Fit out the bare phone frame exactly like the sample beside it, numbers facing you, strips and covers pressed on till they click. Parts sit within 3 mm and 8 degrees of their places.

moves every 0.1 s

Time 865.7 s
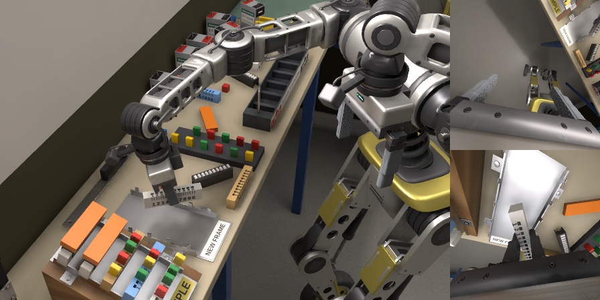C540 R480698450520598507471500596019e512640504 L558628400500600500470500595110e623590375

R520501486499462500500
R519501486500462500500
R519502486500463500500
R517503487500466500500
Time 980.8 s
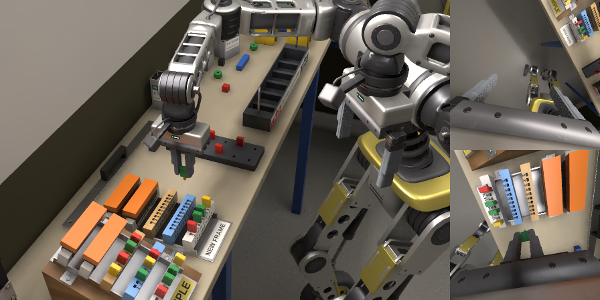C540 R485689461501600501407501537017e506633527 L558628400500600500470500595110e623590375

R489504447
R491507454
R494513471
R496518487
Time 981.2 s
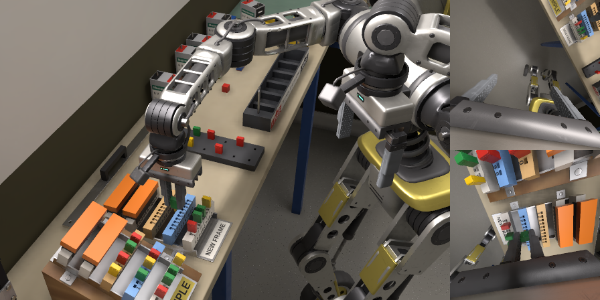C540 R481691440501600500407501537017e513635503 L558628400500600500470500595110e623590375

R497513498
R498505500
hold
hold
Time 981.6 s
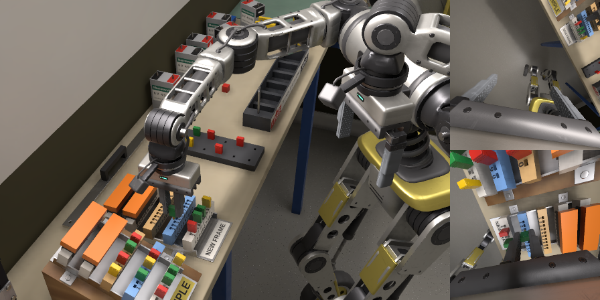C540 R480696438500600500407500537017e514637502 L558628401500600500470500595110e623590375

hold
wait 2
R500503501
R500506501
R500509501
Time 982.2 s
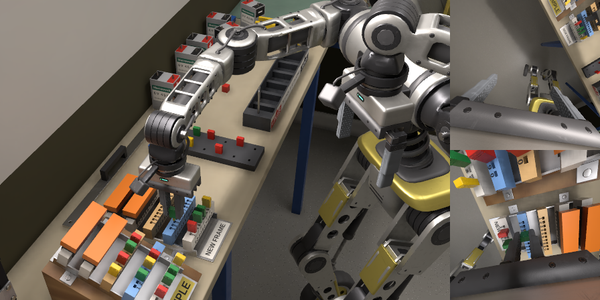C540 R480697439500600500407500537017e513638502 L558628401500600500470500595110e623590375

R500509500
R500510500
R500512500
R500514500501500500500
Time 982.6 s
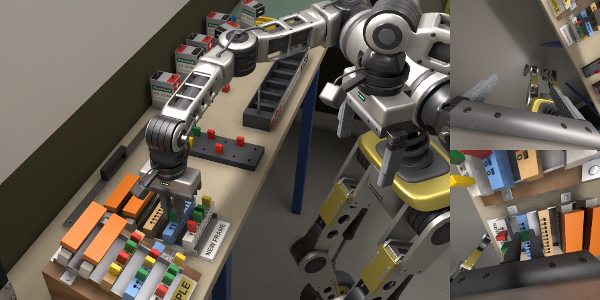C540 R480700439500600500407500537017e514639502 L558628401500600500470500595110e623589375

R500516500
R500516500
hold
R500508500
R500503500
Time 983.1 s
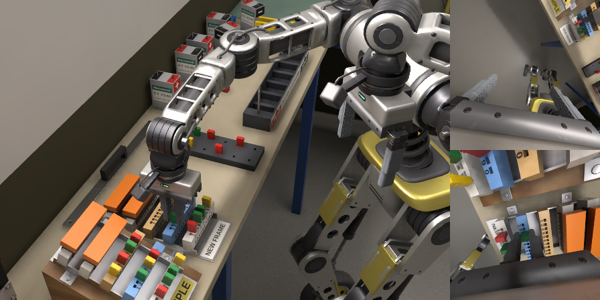C540 R480701439500600500407500537017e514640502 L558628401500600500470500595110e623590375

R500501500
hold
hold
R500501500500500500515
